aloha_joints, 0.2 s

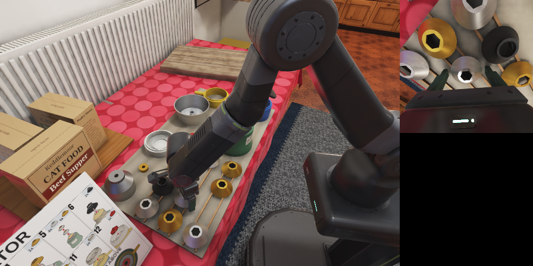R joints -14 57 87 0 35 -22, 566 57 32, 0 0 -100, 58 -81 0, 88. Torso joints 478. Base. Camera 458 432 687, 11 -71 -69, -99 -15 0
[-0.239, 1.000, 1.521, 0.005, 0.618, -0.390, 0.80, 0.478, 0.000, 0.000, 0.000]

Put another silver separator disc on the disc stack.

[-0.239, 1.004, 1.523, 0.005, 0.611, -0.389, 0.80, 0.478, 0.000, 0.000, 0.000]
